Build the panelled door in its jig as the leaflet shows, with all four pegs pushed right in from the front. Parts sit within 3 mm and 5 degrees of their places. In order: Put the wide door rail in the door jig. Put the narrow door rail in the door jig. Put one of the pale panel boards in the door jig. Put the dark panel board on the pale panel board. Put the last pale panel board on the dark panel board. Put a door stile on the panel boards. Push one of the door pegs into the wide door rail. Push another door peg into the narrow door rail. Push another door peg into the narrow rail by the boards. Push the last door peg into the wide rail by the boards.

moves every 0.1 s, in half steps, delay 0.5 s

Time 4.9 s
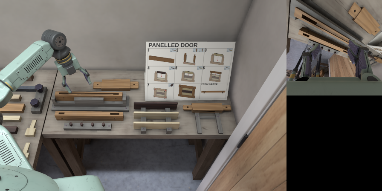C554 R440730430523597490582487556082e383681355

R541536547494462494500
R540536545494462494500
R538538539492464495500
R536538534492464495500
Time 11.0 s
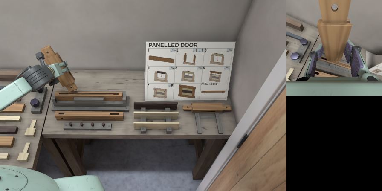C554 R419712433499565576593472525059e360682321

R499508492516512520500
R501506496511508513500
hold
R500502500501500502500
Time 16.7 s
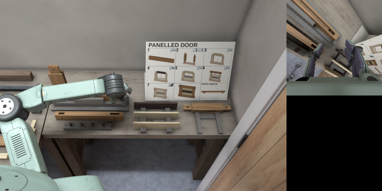C554 R489738420504589544570466563064e397691368

R613510508478478476500
R612512510478478476500
R615516507478478476500
R615520507478478476500
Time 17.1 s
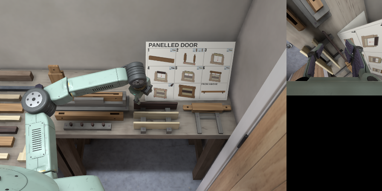C554 R513738422513595529553469579064e418695378

R611524506479478478500
R613528506480478475500
R613532506480476475500
R604532505481478477500
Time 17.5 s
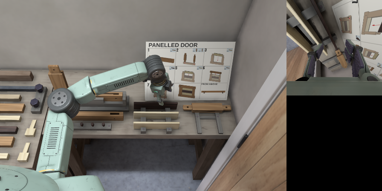C554 R538741423525596515534477591064e438700381

R589530504484480480500
R572530504490484484500
R548522504496488489500
R527514505497492492500
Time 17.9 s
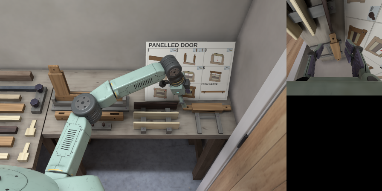C554 R562746424539592504516489598064e458706380

R510506505
hold
hold
hold
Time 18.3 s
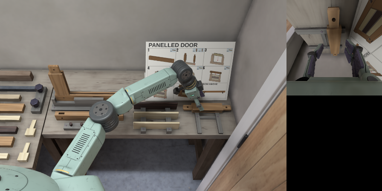C554 R580753424549587500502499600064e474711376

R501500502
R504506501
R511514500
R517526500
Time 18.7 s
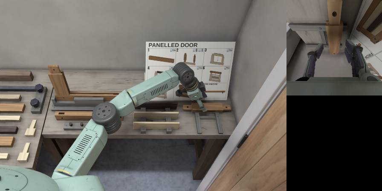C554 R583754424551586500499500600064e476713375

R523532500502500499500
R520530501502500499460
R513520502499500498460
R506508500500498500460
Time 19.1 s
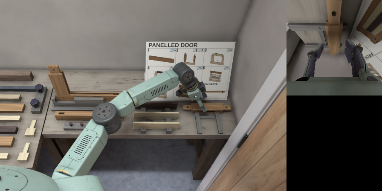C554 R583755424551586500499500600064e477713375

R502502499500500500460
R500500500502500499460
R500500500500500500460
R500500500500500500490
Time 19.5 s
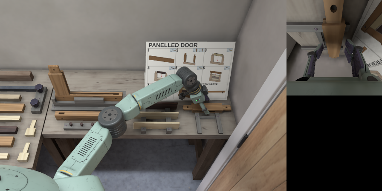C554 R587761424552586501499500600063e482715372

R500500500500500500490
R500500500500500500490
hold
hold
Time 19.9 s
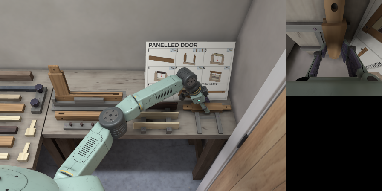C554 R588762424552585501499499600041e482716372

R500488500
R500472500
R496452499506504504500
R489442498510510511500
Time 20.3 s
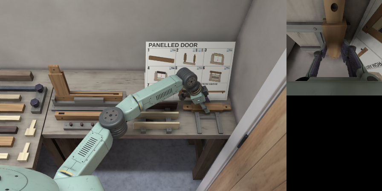C554 R588762424552585501499500600041e482716372

R473442497517516517500
R458446496520520520500
R446450498521520522500
R437448497521522522500
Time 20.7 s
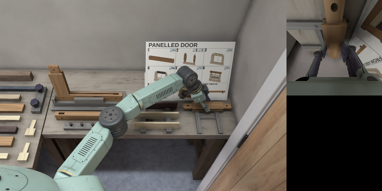C554 R588758425552586501499499600041e483715372

R428448496521522522500
R421450499522522524500e449466517
R417452500522522524500
R417452500519520523500
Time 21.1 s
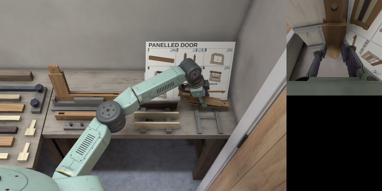C554 R581746424541591507512487598041e481706372

R414452504519520523500
R412454504522522524500
R410456505522522524500
R410458505522522524500
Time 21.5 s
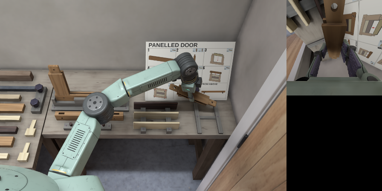C554 R565735423527595517531474592041e470698376

R409460508522522524500
R409464508522522524500
R414468508519522523500
R417472507519520523500
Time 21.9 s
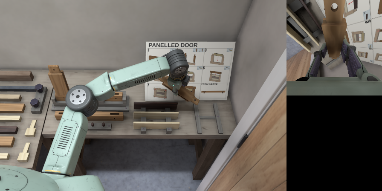C554 R547725424515594529549467580041e457690378

R419478506521520522500e435484490
R421482505522522524500e434506494
R424484507522522524500e435506492
R426488506519520523500
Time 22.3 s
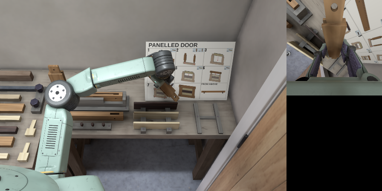C554 R528717425505590543567465565041e441681377

R431492504521520522500
R432498501522522524500e434504482
R434500501522522524500e433522486
R438502499519522523500e434518482
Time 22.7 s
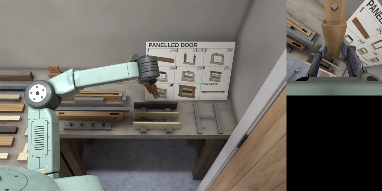C554 R511713426498583556582469548041e427678374

R440506498521522522500
R445510496521522522500
R452514498519520523500e442516474
R461514497518518521500e451532484
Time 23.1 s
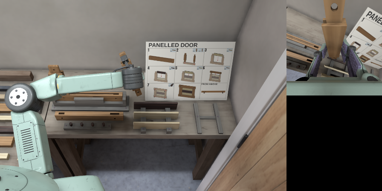C554 R496712427495572569593478530041e412678370

R474512499514514514500e462530488
R487508498508510510500
R497504499504504505500
hold
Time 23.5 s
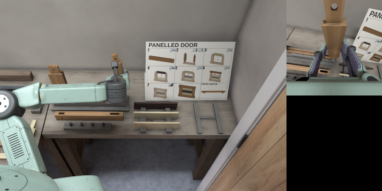C554 R484713427496560580599491511041e398680365

R500500500500500500500
hold
hold
R498504501500502500500
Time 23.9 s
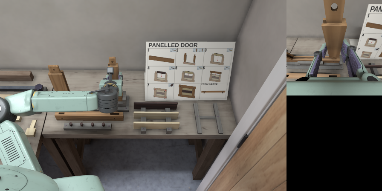C554 R479715426499552585600500501041e390685362

R496512501
R496518501502502499500
R500522500
R500532500
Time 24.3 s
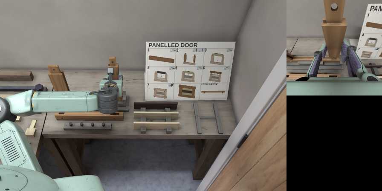C554 R479716426499552585600501501041e390685362

R500542500
R500542500
R500534500
R500522500
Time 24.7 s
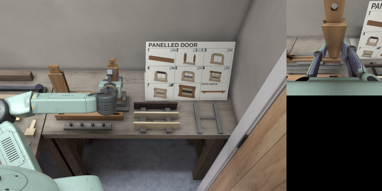C554 R478718427500551586600500500041e389686362

R500512500
hold
R499502498
hold
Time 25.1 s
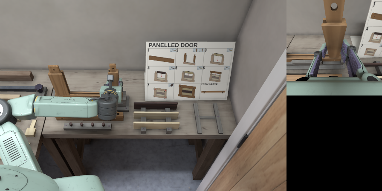C554 R478726427500551586600500500041e389690363

hold
R500502500497500499510
R500502500497500499509
hold
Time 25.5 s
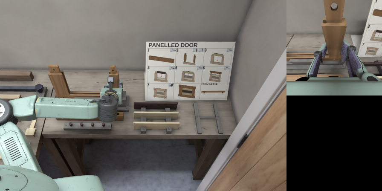C554 R478729427500551586600500500041e389692363

hold
hold
hold
hold
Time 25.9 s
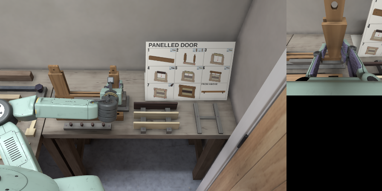C554 R478729427500551586600500500045e389692363

R500492487501500502512
R499484475
R502480465
R505480462498504501500
R519496465496516506500
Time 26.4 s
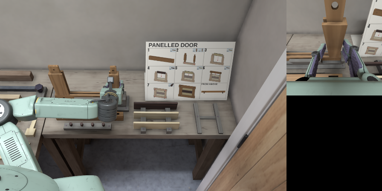C554 R478729427500552586600500500050e389692363

R534512471493526509500
R546522475489532510500
R551524475489534510472e503498501
R552524473490536512500
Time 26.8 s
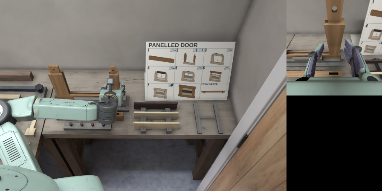C554 R478726422500551586600501500062e388690363

R550524473490536512500
R549524476487538511500
R547524478487538511500
R547522478489536510500
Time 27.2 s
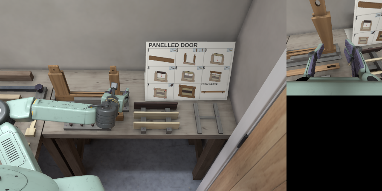C554 R485727415511556582598506483062e388690362

R547520478489536510500
R547520478487536511500
R544518480487536511500
R544516480489536510500
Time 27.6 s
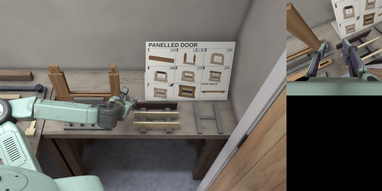C554 R496733410526564572590512457043e389690363

R541514483489536510500
R539514484487536511500
R538514486487536511500
R538514486489536510500
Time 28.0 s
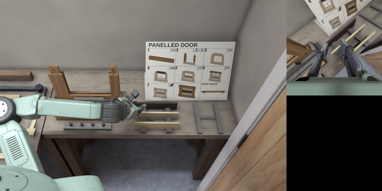C554 R506737405538572558574514434034e392691366

R534514488488536509500
R532514488488536509500
R532516488489536510500
R532518488489536510500
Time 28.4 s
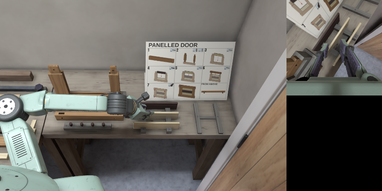C554 R515741401544580540552513416034e397692369

R526518490488534509500
R519516495491526505500
R512512498495516504500
hold
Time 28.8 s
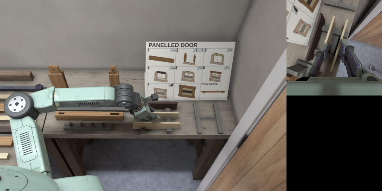C554 R522744399546586520527507404034e405696373

R502502499
R500502500500500500500
hold
hold
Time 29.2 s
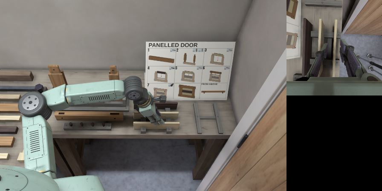C554 R528747397543590502503500400034e413700377

R504508499
R508518499
R515532501498500501500
R520540501
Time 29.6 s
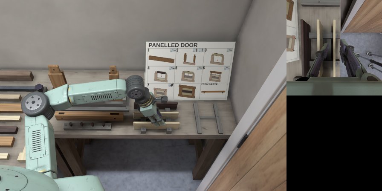C554 R529748397543590500500499400034e415701378

R517536500
R513528500498500501466
R509518501
R506512500
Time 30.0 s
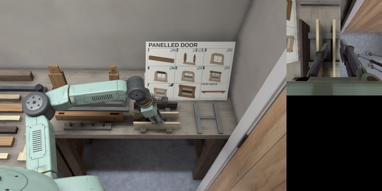C554 R530750396542591500500499400034e415702378

hold
hold
hold
hold
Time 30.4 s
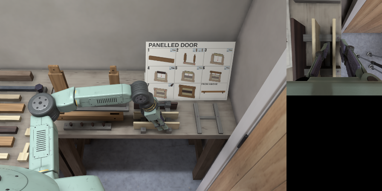C554 R533757397542591498500498400033e419705379

R500488500
R500474500
R500460500
R498454501
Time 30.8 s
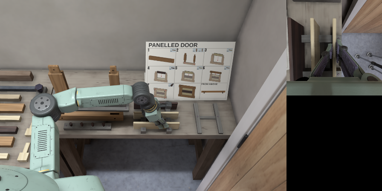C554 R534759397542591498500498400008e420706380

R485452505499500496500
R470450511497502492500
R449438517496504489500
R435428520495504491500
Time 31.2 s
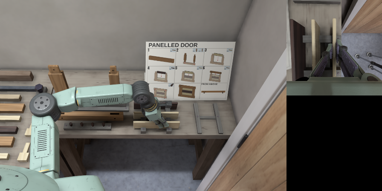C554 R534756397542591498500498400008e420705380

R430420517495504493500
R431418516
R431414516499502496500
R431410515
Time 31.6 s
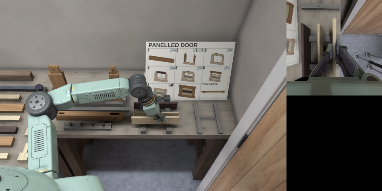C554 R531746398544590497500497400008e416702378

R435412513499500498500
R433412516
R432418518
R428422524
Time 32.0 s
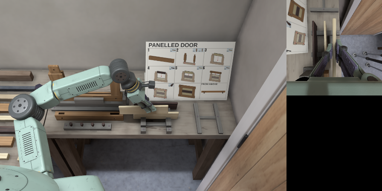C554 R516730401549587494497495400008e404699374

R422426533
R420438538501500504500
R415448546
R411458554502498506500
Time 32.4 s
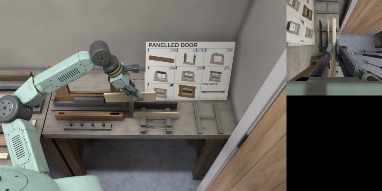C554 R502711404551586494497494400008e397693369

R410468558505496507500
R413478559505496509500
R422488554505498509500
R434496547503498509500
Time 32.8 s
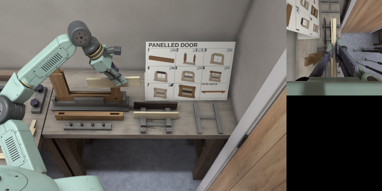C554 R486695411551586494497495400008e394687365

R455502535503496509500
R476506522505496507500
R491506510504498505500
R497502503
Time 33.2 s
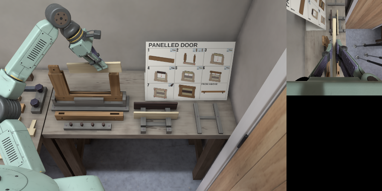C554 R466688422547588496499497400008e393683363

hold
hold
hold
hold
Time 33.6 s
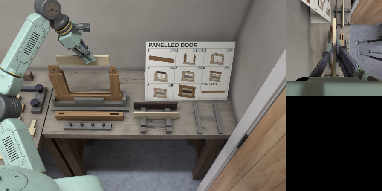C554 R456688430543590500501499400008e394681363

hold
R502500499
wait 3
R499506503498500501500
R499512504
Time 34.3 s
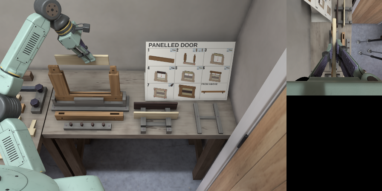C554 R456688430542591500501500400008e394680363

R499522504
R498530501500502500500
R497540499
R500548500
R502542499
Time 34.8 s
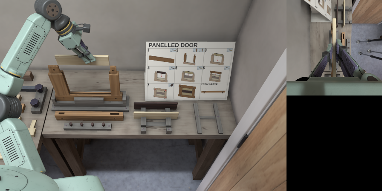C554 R456689431542591500501499400008e394681363

R500534500
R500532500
R500538500
R500552500
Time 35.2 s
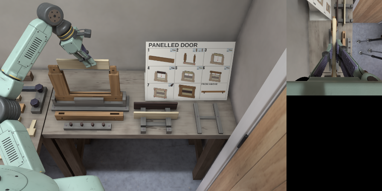C554 R456696431542591499500499400008e392684363

R500566500
R500570500
R500570500
R500568500
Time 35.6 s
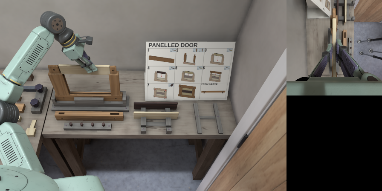C554 R456704431542591499500499400008e389689363

R500570500
R499572498
R498566501
R498552501
